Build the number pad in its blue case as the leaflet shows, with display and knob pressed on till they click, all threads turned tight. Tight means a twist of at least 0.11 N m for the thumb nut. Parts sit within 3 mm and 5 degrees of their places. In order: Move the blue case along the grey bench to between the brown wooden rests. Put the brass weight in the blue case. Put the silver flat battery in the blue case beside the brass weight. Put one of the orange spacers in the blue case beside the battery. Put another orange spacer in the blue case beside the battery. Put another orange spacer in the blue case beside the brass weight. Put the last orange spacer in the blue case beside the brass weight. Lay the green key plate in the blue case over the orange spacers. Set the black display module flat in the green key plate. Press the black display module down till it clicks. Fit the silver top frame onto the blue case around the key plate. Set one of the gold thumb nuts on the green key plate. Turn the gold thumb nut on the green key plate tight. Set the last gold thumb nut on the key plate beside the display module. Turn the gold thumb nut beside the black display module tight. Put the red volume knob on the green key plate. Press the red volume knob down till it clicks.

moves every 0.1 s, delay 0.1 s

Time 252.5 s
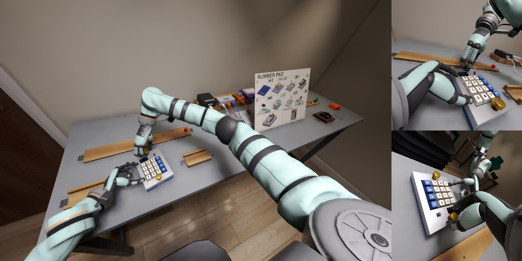C545 R457614326500600499478499402023t513521605i520557606m505557605e522570318 L454618306572549549556501417039t516496605i515425606m506463561e406622202

R501498500501489499500
hold
hold
hold
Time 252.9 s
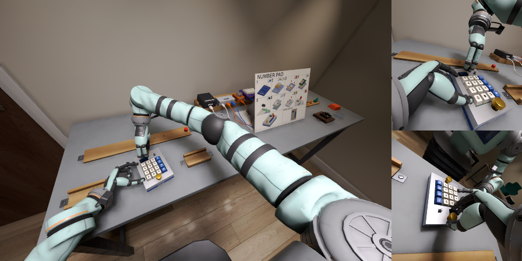C545 R457614326500600500497500400023t513521605i520557606m505557605e518569317 L454618306572549549556501417039t517496605i515425606m506463561e406622202

hold
hold
Rt500504500i500496500m500497500
R501499500500501500500t500503499i500497499m500499499
R501499500500503500500t501507498i499495499m500497499
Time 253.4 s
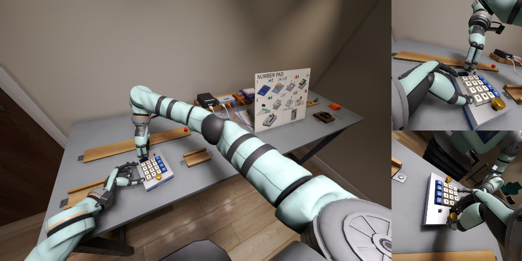C545 R457614327501600500496500400019t513523605i520555606m505556605e518569317 L454618306572549549556501417039t517496605i515425606m506463561e406622202

R501499499500506500500t500504500i500497500m500496500
R501499499500513500500t500504500i500498500m500498500
R501499499500523500500t501507498i500497499m500497499
R501500499501537500500t501510497i499496498m500497498
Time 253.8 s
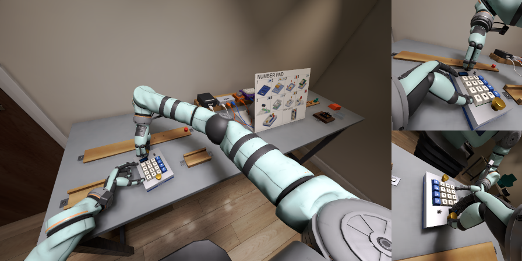C545 R457614326501600500475500403014t512525605i520552605m505553605e525571319 L454618306572549549556501417039t517496605i515425606m506463561e406622202

R501500500501548500500t502511496m500496498
R502499500500553501500
R501499500500554501500i499495499m500495499
R501499500500554501500
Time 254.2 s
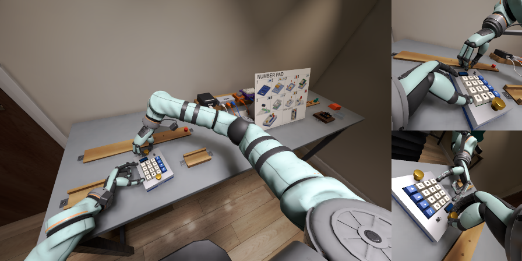C545 R457614327502600501420502440013t512527604i520552605m505554605e540575322 L454618306572549549556501417039t516496605i515425606m506463561e406622202

R501499499500554501500t502509498
R501499499500554501500t501509498m500495498
R501499500500554500500
R501500500500554500500e491498501
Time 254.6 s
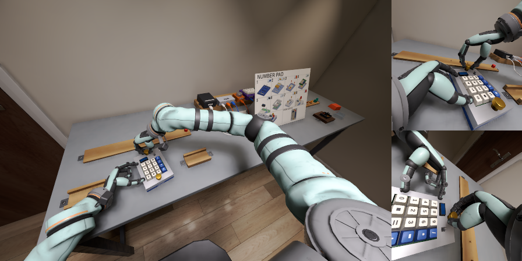C545 R457614326501600500404502527013t512527604i520552605m506554605e553571324 L454618306572549549556501417039t516496605i515425606m506463561e406622202

R501500500501554500500
R501499500501554500500
R501499501501554499500
R501499501501554499500
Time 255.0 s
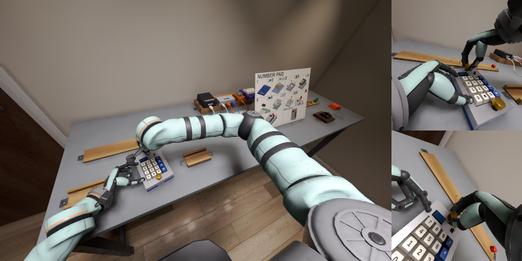C545 R457614326500600499454501589013t513528604i520552605m506554605e541569324 L454618306572549549556501417039t517496605i515425606m506463561e406622202

R502499501502551499500
R502499500502531499500
R502499500501511499500
hold
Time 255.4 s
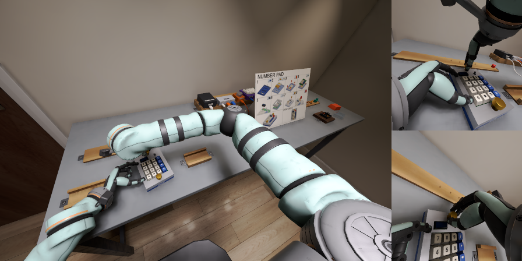C545 R457614326501600500500500600013t514527604i520552605m506553605e530565322 L455618306572549549556501417039t517496605i516425606m506463561e406622202

hold
hold
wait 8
R502499500500495500500t499508497
R502499500500489500500t500503499i500498499m500499499
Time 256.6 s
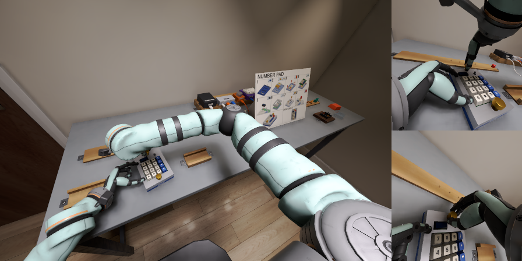C545 R457614326501600500500500600013t514527604i520552605m506553605e530565322 L455618306572549549556501417039t517496605i515425606m506463561e406622202

R502499501499480501500t500499500i500501500m500501500
R502499500499470500500t500499500
R502499500500459500500t499498500i500502500m500502500
R501499500499451501500t499498500i500502500m500503500
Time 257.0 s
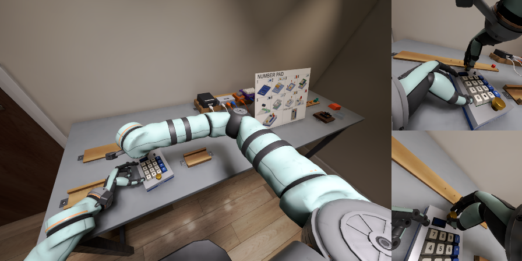C545 R457614326501600500472500596015t515526604i521554605m506554605e536569323 L454618306572549549556501417039t517496605i515425606m506463561e406622202

R501499500499448501500t500497500i500502500m500503500
R500499501500447501500t500498500
R500498501500447501500
R500498501499447501500
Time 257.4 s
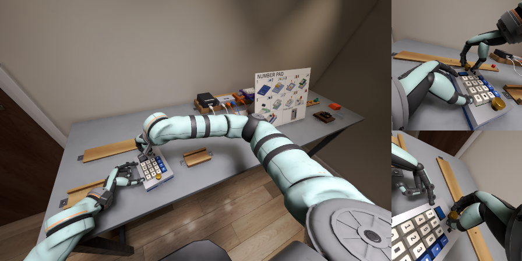C545 R457614326502600500414502550021t514523604i521557606m506557605e550572324 L454618306572549549556501417039t516496605i515425606m506463561e406622202

R500498501499447501500t499499500
R500498501499448501500
R499498500499448501500
R500498500499447501500
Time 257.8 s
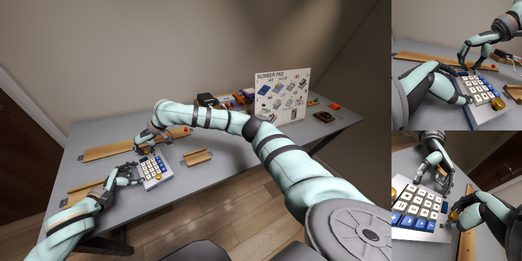C545 R457614327502600500404502473022t513523604i521557606m506557605e550573323 L454618306572549549556501417039t516496605i515425606m506463561e406622202

R500498500499448501500
R500498499499448501500
R500499499500448500500
R500499499501451500500
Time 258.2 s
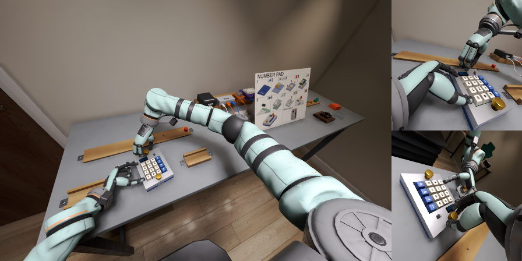C545 R457614327501600500452500412022t513522604i521557606m506557605e532572321 L454618306572549549556501417039t516496605i515425606m506463561e406622202

R500498500501470500500
R501498500501490499500i499500500
hold
hold
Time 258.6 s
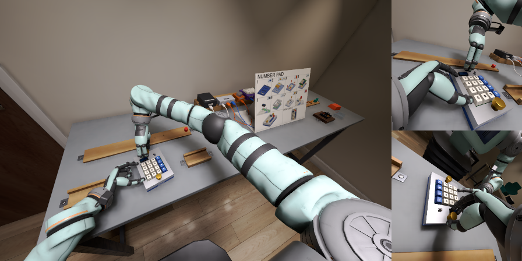C545 R457614327500600500497500400022t513522604i520557606m506557605e519568317 L454618306572549549556501417039t517496605i515425606m506463561e406622202

hold
R501499500500500500500
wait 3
R501499499500501500500t500504501i500495500m500496501
R501499499500502500500
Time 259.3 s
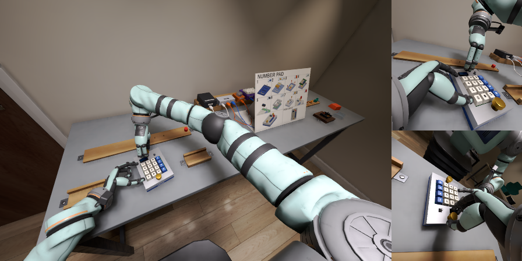C545 R457614327501600500497500400022t513522604i520557606m506557605e519568317 L454618306572549549556501417039t517496605i515425606m506463561e406622202

R501499500500503500500t500504500m500496500
R501499500500505500500t500504499i500497499
R501499500500513500500t500508497i500496498m500496498
R501499500500524500500t501512496i499494498m499494497
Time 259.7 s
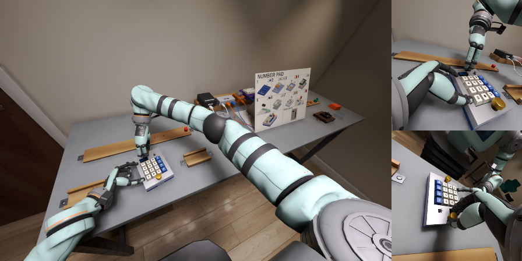C545 R457614327501600500492500400015t513525605i520552605m506554606e520568317 L454618306572549549556501417039t517496605i515425606m506463561e406622202

R501499499500537500500t501512496
R501499500500548500500
R501498500501553501500t501509497
R501499500501554501500t501510497m500494498
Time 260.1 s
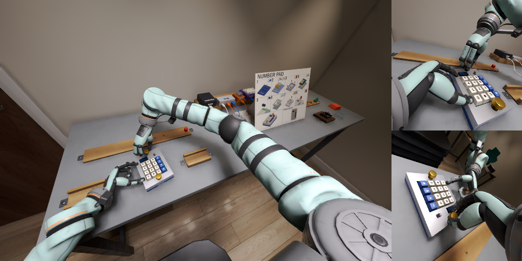C545 R457614326502600500442501418012t513527604i520551605m505553605e535573322 L454618306572549549556501417039t517496605i515425606m506463561e406622202

R501499500500553501500i499494498
R501499501500553501500
R501499501500554500500
R501499501500554500500
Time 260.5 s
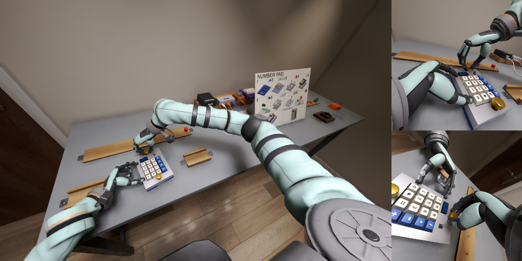C545 R457614326502600500401502486012t513528604i520552605m505554605e552572324 L454618306572549549556501417039t517495605i515425606m506463561e406622202

R501499501501554500500
R501499501501554500500
R501499501501554500500
R501499501502554499500
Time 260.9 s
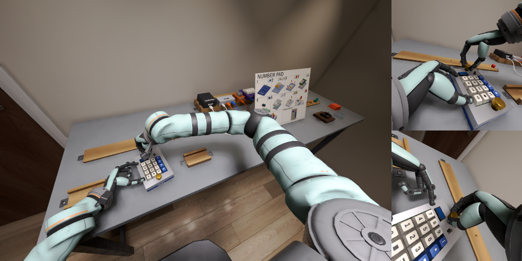C545 R457614326501600499429501570012t514528604i520552605m505554605e545568325 L454618306572549549556501417039t517496605i515425606m506463561e406622202

R502499501502555499500
R502499501501551499500
R502498501501531499500
R502498501501511499500
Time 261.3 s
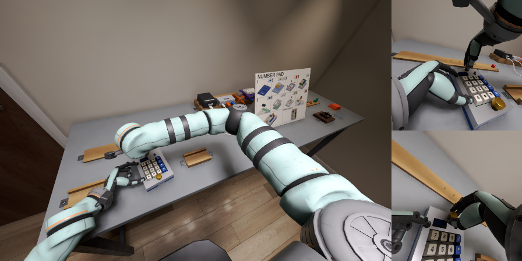C545 R457614326500600500497500600012t515527604i520552605m505553605e530562322 L455618306572549549556501417039t517496605i516425606m506463561e406622202

Rt498510497m500495498
hold
hold
hold
hold
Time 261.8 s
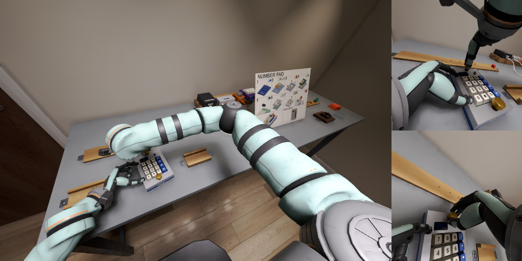C545 R457614326501600500501500600012t514527604i520552605m505552605e529562322 L455618306572549549556501417039t517496605i516425606m506463561e406622202

R503499501500495500500t498507498i499496499m500497499
R503499501500489500500t500502500i500499500m500499500
R502498501500480500500t500499500i500501500m500501500
R502499500499470499500t499499500i500501500m500502500
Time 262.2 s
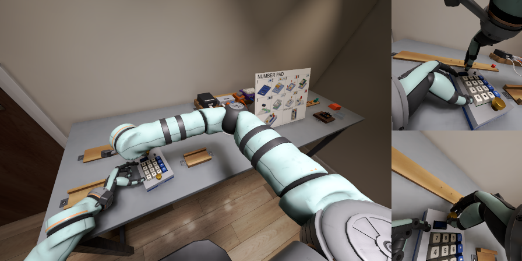C545 R457614326500600500489500599014t515526605i520552605m505553605e531563323 L455618306572549549556501417039t517496605i516425606m506463561e406622202

R502499500499460499500t499498500i500502500m500502500
R502499500499451500500t499498500i500502500m500503500
R501499500500447501500t500498500
R501499501500447501500i500501500
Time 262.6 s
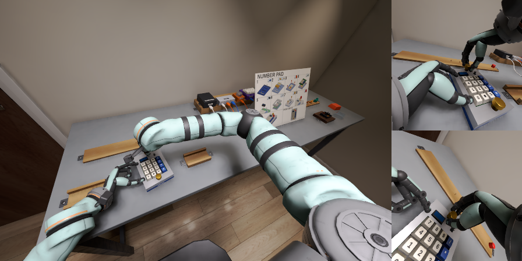C545 R457614326502600500425501567019t514524605i520556606m505556605e548570324 L454618306572549549556501417039t517496605i515425606m506463561e406622202

R501499501499447501500
R500498501499447501500
R500498501500447501500
R499498501499448501500
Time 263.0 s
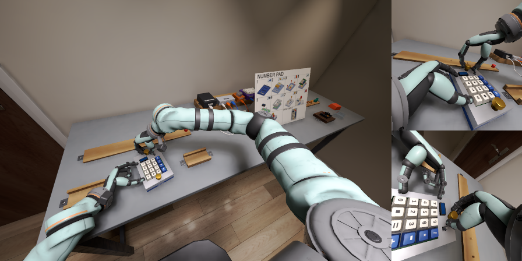C545 R457614326502600501400502493021t514523605i520556606m505557605e552571324 L454618306572549549556501417039t517496605i515425606m506463561e405622202

R500499500499448500500t499499500
R500499499499447501500
R500498500499448501500
R499498499500448500500
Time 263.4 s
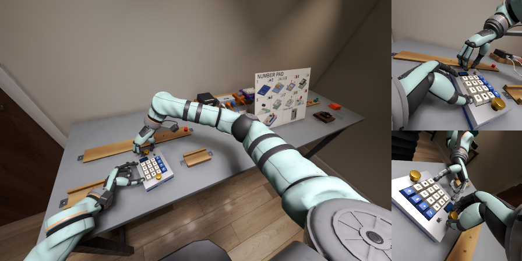C545 R458614327501600500435500424021t514522605i520556606m505557605e538572322 L454618306572549549556501417039t517496605i515425606m506463561e406622202

R499498499500448500500
R500498499500451500500t499499500i500501500
R501499499501470500500m500501500
R501499500501490499500
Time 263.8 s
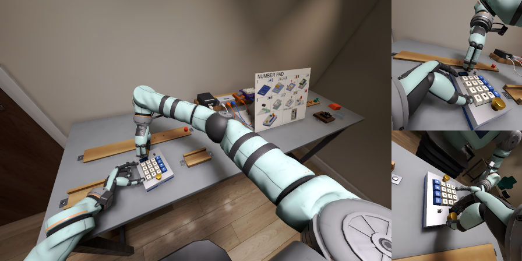C545 R457614326500600499493499400022t513522605i520557606m505557605e522568318 L454618306572549549556501417039t517496605i515425606m506463561e406622202

hold
hold
hold
hold
hold
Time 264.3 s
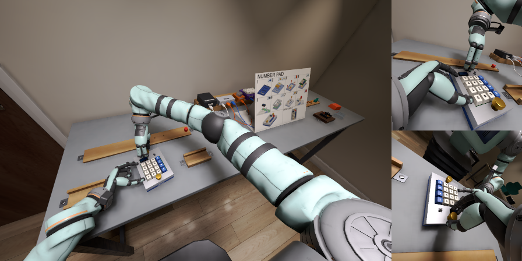C545 R457614327501600500497500400023t513522605i520557606m505557605e518567317 L454618306572549549556501417039t517496605i515425606m506463561e406622202

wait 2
Rt500505500i500494500m500495500
R501499499500502500500
R501499499500503500500t500505500
R501499500500505500500t500503499i499498499m500499499
R501499500500513500500t500508498i499497499m500498499
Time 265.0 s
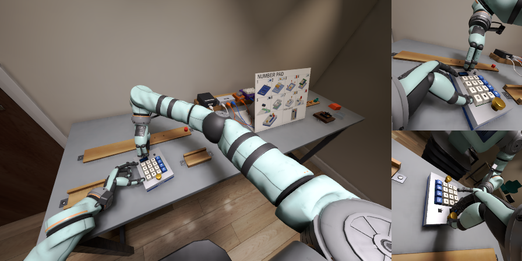C545 R457614327501600500494500400015t513525605i521552606m505554605e519568317 L454618306572549549556501417039t517496605i515425606m506463561e406622202

R501499500500524500500t501512496i499495498m500495498
R501498499501537501500
R501498499501548501500i499494498m500494498
R501498500500553501500
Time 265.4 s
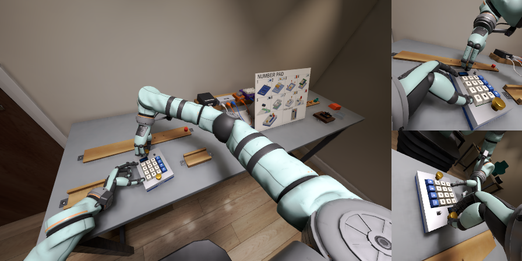C545 R457614326502600501451502413013t512527604i520551605m505553605e536572322 L454618306572549549556501417039t517496605i515425606m506463561e406622202

R501499500500554501500
R501499500500554500500
R501498500500554500500
R501499500500553501500
